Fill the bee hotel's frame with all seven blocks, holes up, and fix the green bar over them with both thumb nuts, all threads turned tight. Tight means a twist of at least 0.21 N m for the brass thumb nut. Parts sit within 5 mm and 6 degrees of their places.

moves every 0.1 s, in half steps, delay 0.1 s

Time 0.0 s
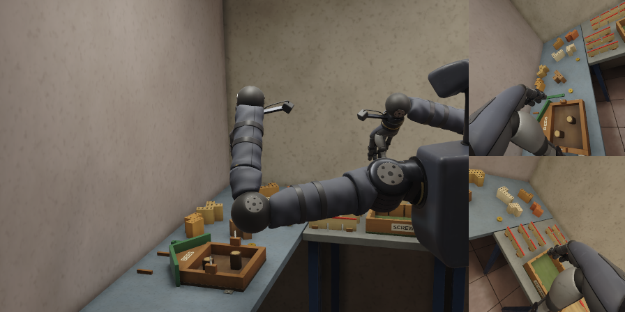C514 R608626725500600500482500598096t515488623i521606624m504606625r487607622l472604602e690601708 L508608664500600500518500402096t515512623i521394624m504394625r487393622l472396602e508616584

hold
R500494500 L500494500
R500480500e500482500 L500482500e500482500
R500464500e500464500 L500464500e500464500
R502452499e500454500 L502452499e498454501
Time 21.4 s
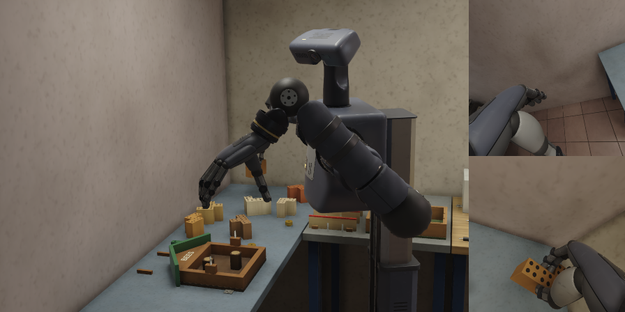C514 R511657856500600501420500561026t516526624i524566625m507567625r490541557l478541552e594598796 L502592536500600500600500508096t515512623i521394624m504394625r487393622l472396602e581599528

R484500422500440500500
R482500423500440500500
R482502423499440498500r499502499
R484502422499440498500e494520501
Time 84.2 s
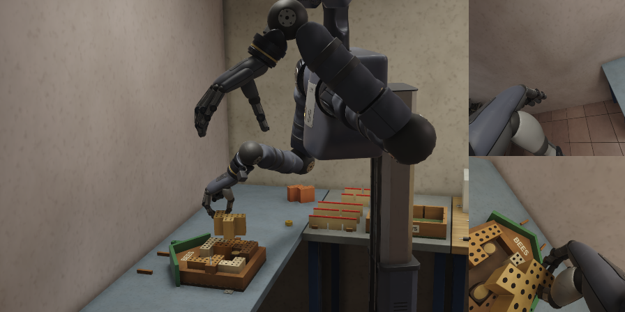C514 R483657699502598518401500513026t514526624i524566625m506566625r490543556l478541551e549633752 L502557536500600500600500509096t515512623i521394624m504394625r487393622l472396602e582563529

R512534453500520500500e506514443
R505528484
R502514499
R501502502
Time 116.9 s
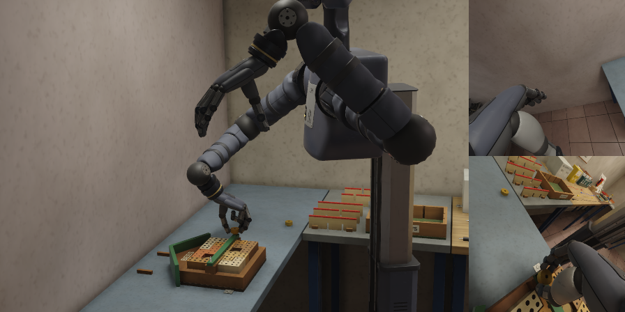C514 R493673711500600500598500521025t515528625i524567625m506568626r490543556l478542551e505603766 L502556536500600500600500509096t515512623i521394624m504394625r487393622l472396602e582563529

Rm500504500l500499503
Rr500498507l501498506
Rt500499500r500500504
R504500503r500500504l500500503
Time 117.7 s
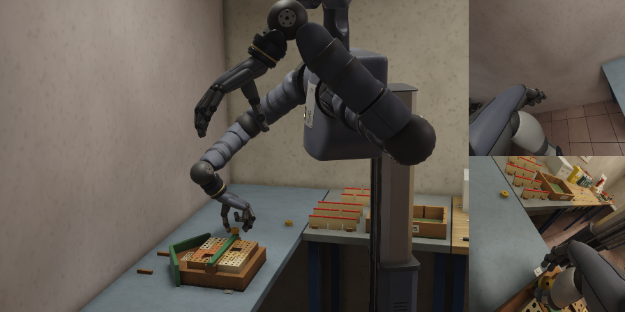C514 R496673714500600500598500521039t514518625i524572625m506573626r490541564l478540558e507601769 L502557536500600500600500509096t515512623i521394624m504394625r487393622l472396602e582563529

R534500505t500507499i500501500r500499501
R531500490t498508499
R525500478t497508499
R515500468t495506499
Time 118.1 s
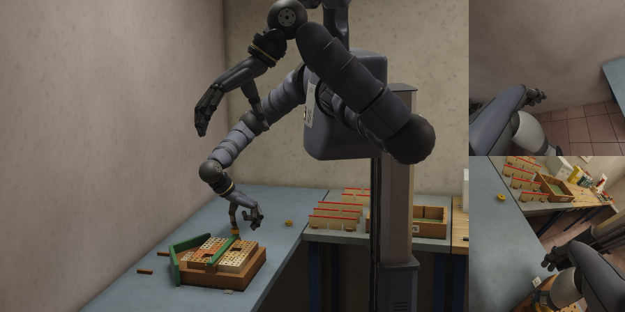C514 R502673716500600501598500520038t519519625i524572625m506573626r490540566l479539560e510601773 L502556537500600500600500508096t515512623i521394624m504394625r487393622l472396602e582563529

R500500466t494502499
R486500469t493498500
R475500477t494495501
R468502490t496492501
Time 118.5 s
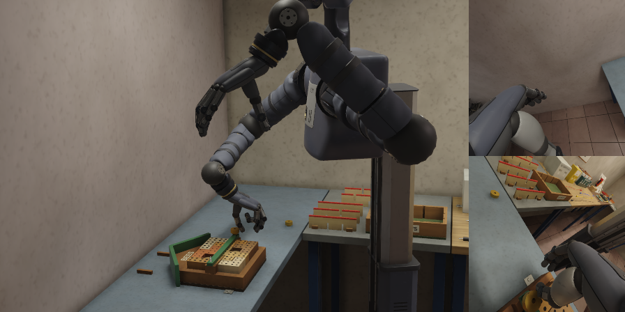C514 R503673710500600500598500521028t515530623i524572625m506573626r490540566l479539560e508603769 L502556536500600500600500508096t515512623i521394624m504394625r487393622l472396602e582563529

R469502505t499490502
R471502518t502489502
R481502528t505490502
R491502534t509493501
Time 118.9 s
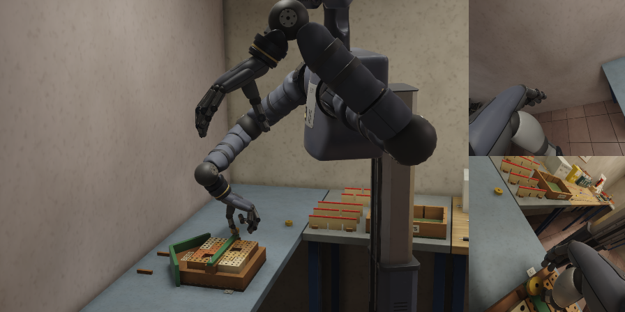C514 R498673709500600500598500521035t506523624i524572625m506573626r490540566l479539560e506603767 L502557536500600500600500509096t515512623i521394624m504394625r487393622l472396602e582563529

R508500532t511499501
R520500526500500500500t510504500
R528500515t508508500
R531500499t504511499
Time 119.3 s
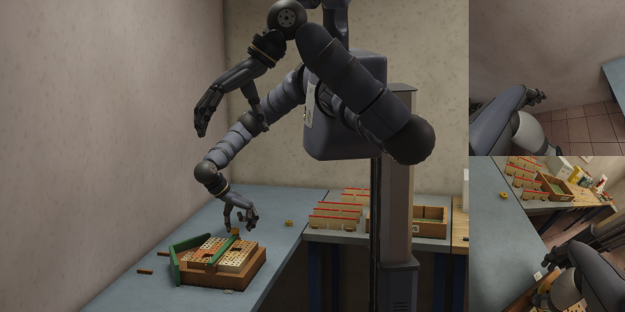C514 R498674715500600500598500521047t516511625i524572625m506573626r490540566l479539560e509601771 L501557536500600500600500509096t515512623i521394624m504394625r487393622l472396602e582563529

R526500484t500509499
R518500475t497508499
R504500469t495504500
R492500468t493501500
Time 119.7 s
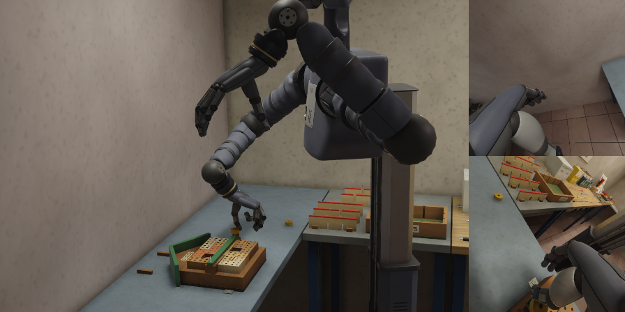C514 R504674714500600500598500521034t523524624i524572625m506573626r490540566l479539560e510602772 L502556537500600500600500508096t515512623i521394624m504394625r487393622l472396602e582563529

R480500474t491497501
R471502484t492492501
R467502497t494489502
R464502510t497486502
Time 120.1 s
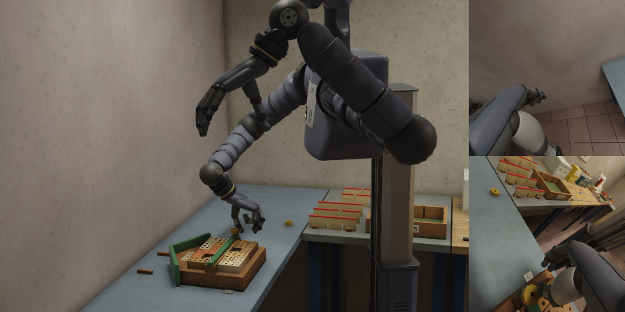C514 R502673709500600500598500521025t514533622i524572625m506573626r490540566l479539560e508604768 L502556536500600500600500508096t515512623i521394624m504394625r487393622l472396602e582563529

R472502524t501485502
R483502532t505487501
R498502535t509493501
R512500532t511500501
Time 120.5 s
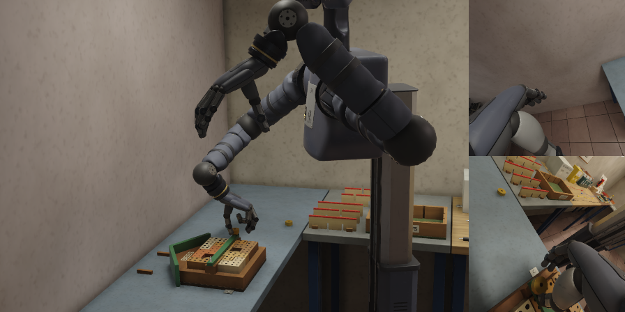C514 R497674712500600500598500522043t506515624i524572625m506573626r490540566l479539560e507603768 L502557536500600500600500509096t515512623i521394624m504394625r487393622l472396602e582563529

R525500521t509505501
R531500507t506510500
R528500492t502510499
R523500479t498511499
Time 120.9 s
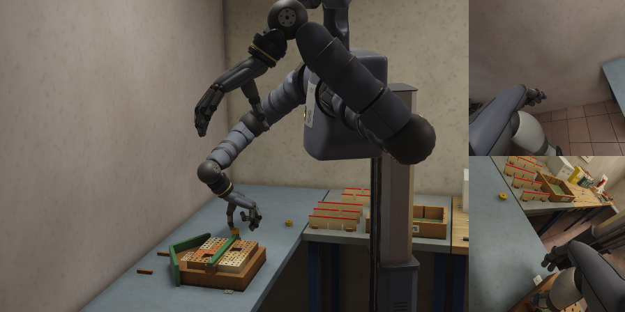C514 R501674716500600500598500521046t520512625i524572625m506573626r490540566l479539560e510601772 L502556537500600500600500509096t515512623i521394624m504394625r487393622l472396602e582563529

R511500469t496508499
R500500466
R487500471t492500500
R475500477t491496501
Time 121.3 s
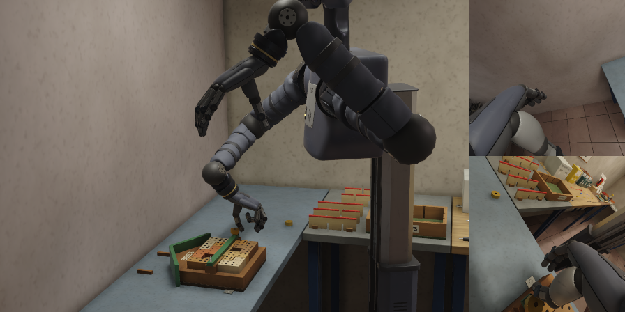C514 R504674712500600500598500521030t522528623i524572625m506573626r490540566l479539560e510603770 L502556537500600500600500508096t515512623i521394624m504394625r487393622l472396602e582563529

R465500489t491492501
R462502502t494488502
R469502518t498486502
R477502530t502486502
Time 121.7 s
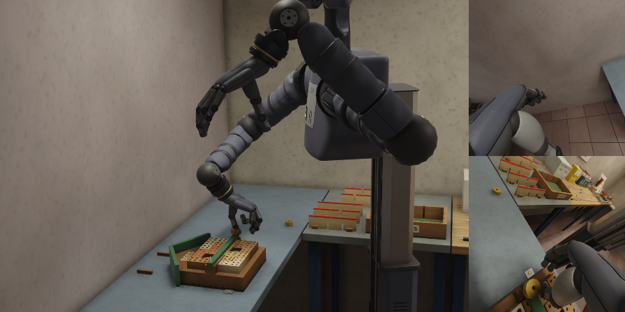C514 R500674709500600500598500521028t509530623i524572625m506573626r490540566l479539560e507604767 L502557536500600500600500509096t515512623i521394624m504394625r487393622l472396602e582563529

R491502534t507490502
R506500533t510497501
R520500526t511503501
R527500517t509508500
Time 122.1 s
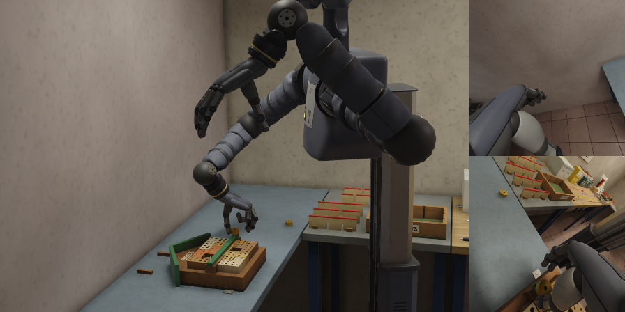C514 R497674714500600500598500522048t509510625i524572625m506573626r490540566l479539560e508602770 L502557536500600500600500509096t515512623i521394624m504394625r487393622l472396602e582563529

R530500500t506512500
R528500485t502513499
R518500475t498511499e494504488
R507500469t495507499
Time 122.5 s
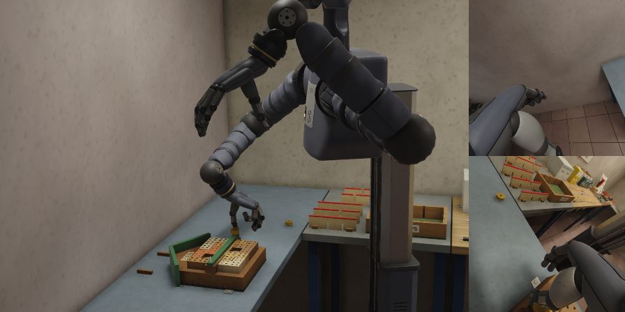C514 R503674715500600500598500521039t523518625i524572625m506573626r490540566l479539560e511602772 L502556537500600500600500508096t515512623i521394624m504394625r487393622l472396602e582563529

R492500468t493503500
R481500472t492499500
R470500482t491495501
R464502496t493490501
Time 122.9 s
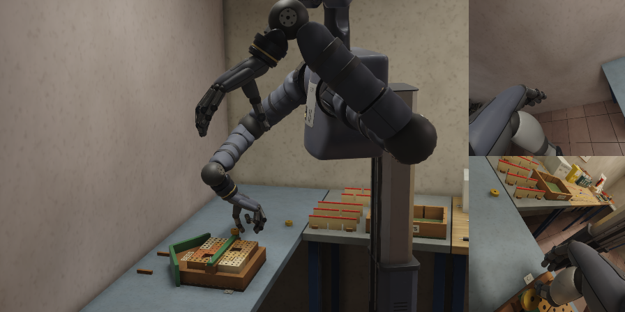C514 R503674710500600500598500521026t519532623i524572625m506573626r490540566l479539560e508603769 L502556536500600500600500508096t515512623i521394624m504394625r487393622l472396602e582563529

R465502511t496487502
R471502522t500485502
R480502522t505486502
Rt509491502
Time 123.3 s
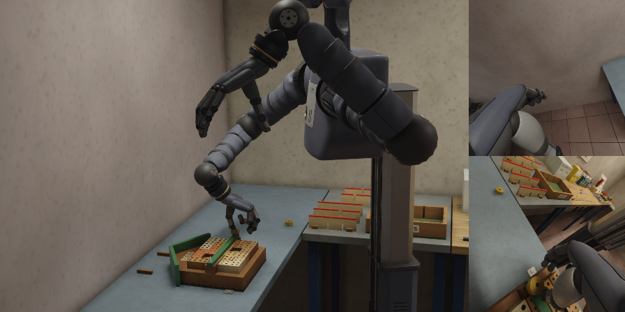C514 R498674710500600499598500522034t505523623i524572625m506573626r490540566l479539560e507603767 L502557536500600500600500509096t515512623i521394624m504394625r487393622l472396602e582563529

Rt510497501
Rt508502501
Rt505504500
Rt503506500
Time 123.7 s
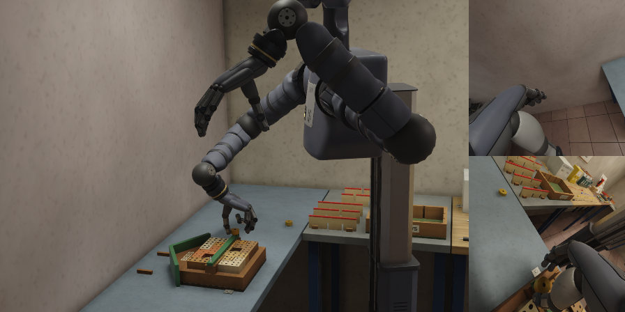C514 R497674712500600500598500521044t515513625i524572625m506573626r490540566l479539560e507602768 L502556536500600500600500509096t515512623i521394624m504394625r487393622l472396602e582563529

R501500506t502507499
R505500518t501508499
R513500525t501508499
R521500523t501509499
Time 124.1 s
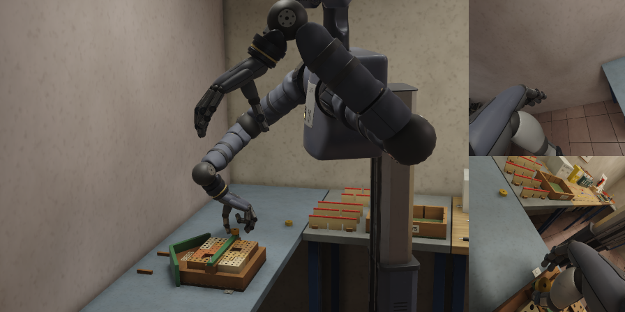C514 R496674713500600500598500521043t517515625i524572625m506573626r490540566l479539560e507602769 L501557536500600500600500509096t515512623i521394624m504394625r487393622l472396602e582563529

R527500513t500510499
R531500499t498509499
R527500486t497505499
R517500477t496503500
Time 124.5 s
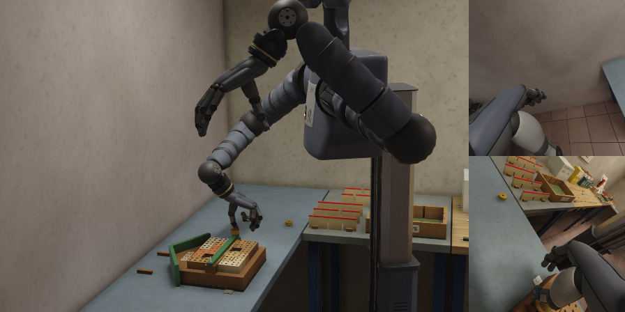C514 R501674716500600500598500521034t519524624i524572625m506573626r490540566l479539560e510601772 L502556537500600500600500508096t515512623i521394624m504394625r487393622l472396602e582563529

R507502474t496499500
R497502472t495496501
R485500476t497494501
R475500482t497492501
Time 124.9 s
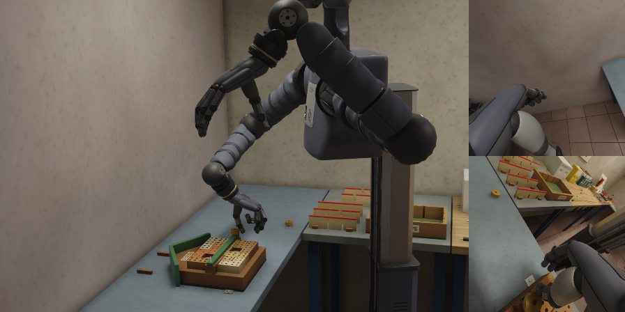C514 R504674711500600500598500521029t516529623i524572625m506573626r490540566l479539560e509603770 L502556536500600500600500508096t515512623i521394624m504394625r487393622l472396602e582563529

R468500494t499491501
R466502509t500489501
R472502519t503490501
R483500527t505492501
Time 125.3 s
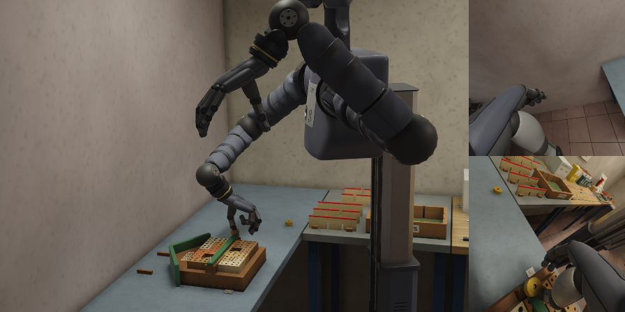C514 R499674709500600500598500522034t510524624i524572625m506573626r490540566l479539560e507604767 L502557536500600500600500509096t515512623i521394624m504394625r487393622l472396602e582563529

R495500534t508496501
R509500534t508500501
R520500526t507505500
R526500516t505508500
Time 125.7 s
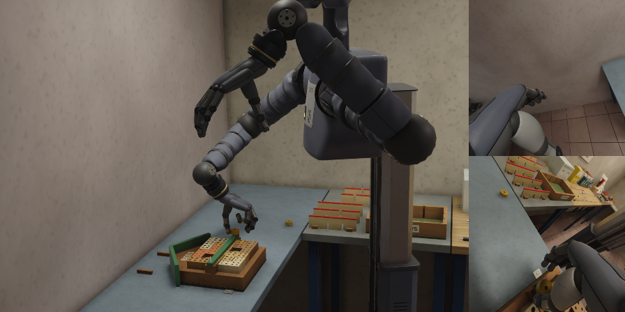C514 R497674714500600500598500522046t514511625i524572625m506573626r490540566l479539560e508602770 L502557536500600500600500509096t515512623i521394624m504394625r487393622l472396602e582563529

R530500500t502510500
R528500488t499509500
R518500479t496508499
R509500470t494505499
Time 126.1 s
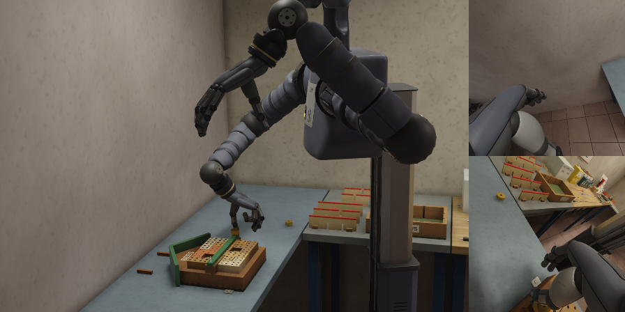C514 R503674715500600500598500521038t523520625i524572625m506573626r490540566l479539560e511602772 L502556537500600500600500508096t515512623i521394624m504394625r487393622l472396602e582563529

R498500470t492502499
R484500470t490498500
R474500480t492494501
R466500491t493490502
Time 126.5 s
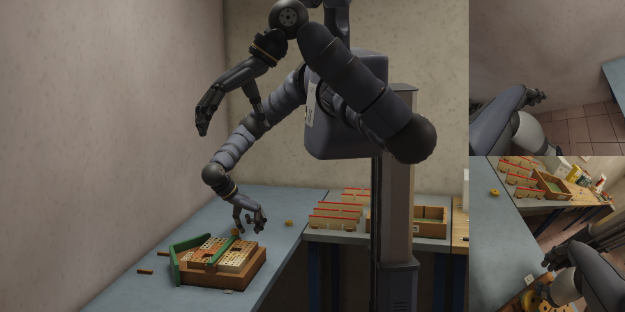C514 R503674710500600500598500521026t518532623i524572625m506573626r490540566l479539560e509604769 L502556536500600500600500508096t515512623i521394624m504394625r487393622l472396602e582563529

R467502506t496488502
R470502520t500486502
R474502520t504490501
R472500512t507493501
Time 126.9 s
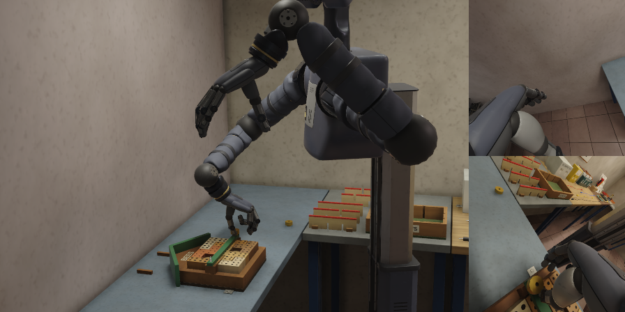C514 R498674709500600500598500522036t507522624i524572625m506573626r490540566l479539560e507604767 L502557536500600500600500509096t515512623i521394624m504394625r487393622l472396602e582563529

R477498503t508498500
Rt504503500
Rt502505500
hold
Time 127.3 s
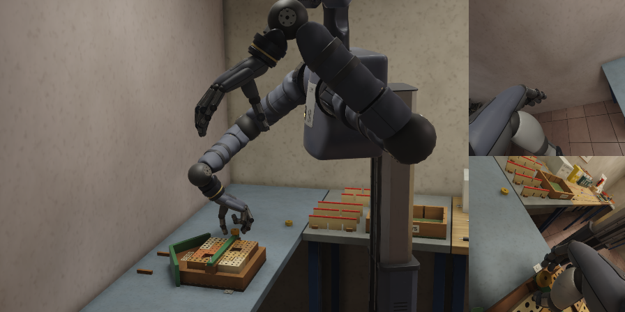C514 R493674711500600500598500521042t515516625i524572625m506573626r490540566l479539560e506603766 L502556536500600500600500509096t515512623i521394624m504394625r487393622l472396602e582563529

Rt500503500
Rt500506500i500496501m500494500
hold
Rt500505500i500495500
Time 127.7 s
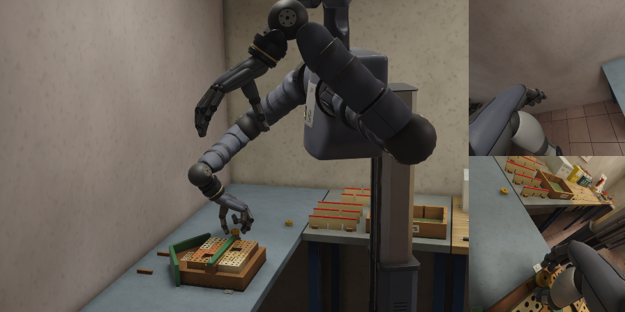C514 R494674711500600500598500521036t515521625i524572625m506572626r490540566l479539560e506603766 L502556536500600500600500509096t515512623i521394624m504394625r487393622l472396602e582563529

Rt500505500i500493500m500494500
Rt500500499i500493500m500494500
Ri500494500m500494500
Ri500493500
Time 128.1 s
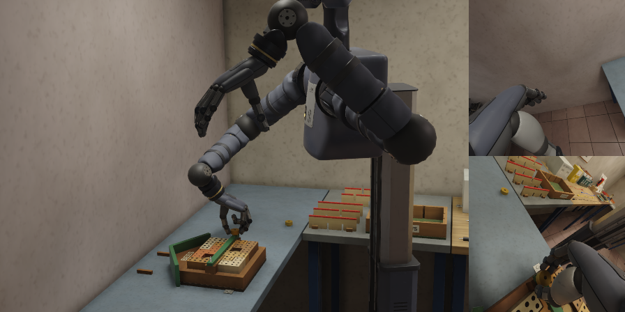C514 R493674711500600500598500521024t515526625i524564626m506564626r490540566l479539560e506603766 L502557536500600500600500509096t515512623i521394624m504394625r487393622l472396602e582563529

Rt500508499i499496499m500497499
Rt501521495i498491497m500492496r500500498l500500498
Rt503533489i497486494m499486493r500500497
R500502500500520500500t503530489m499487493l501500497
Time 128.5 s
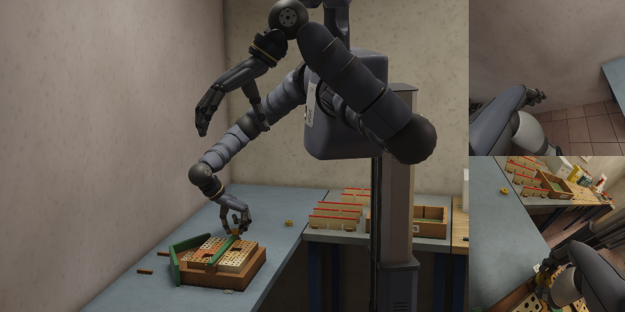C514 R494674711500600500598500521021t515526624i524561626m506562626r490540565l479539559e506603766 L502556536500600500600500509096t515512623i521394624m504394625r487393622l472396602e582563529

R500502500500556500500t504530489i498484494m499485493r500500497l501501497
R501500502500582500500t504530489r500500497e534494543
R501500502500590500500t505532488i497483493m500484493l500500498
R501500502498590501500t506534486i496483493m499484492r500500497l500500498
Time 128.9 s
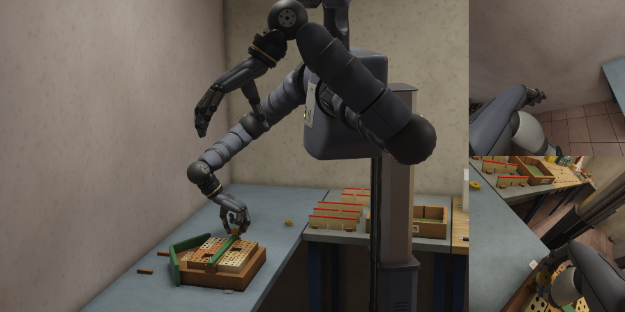C514 R493674711500600500599500486019t514528624i524561626m506561625r490540562l479540556e510603771 L502557536500600500600500509096t515512623i521394624m504394625r487393622l472396602e582563529

R500500500498590501500l500500498
R500500500500572500500t508534486m498482491r500501497l500501498
R496500497498536501500
hold
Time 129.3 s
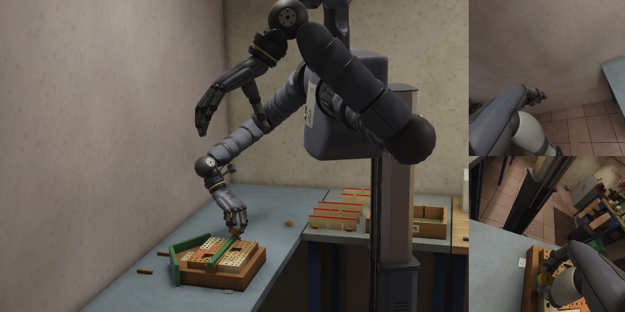C514 R494674711500600500573500431017t513529624i523559625m505563626r490540559l479540553e521601781 L502556537500600500600500508096t515512623i521394624m504394625r487393622l472396602e582563529

Rt508532487m500481491r500501498l500501498
hold
R496500497501518502500
R496500497501552502500r499502499
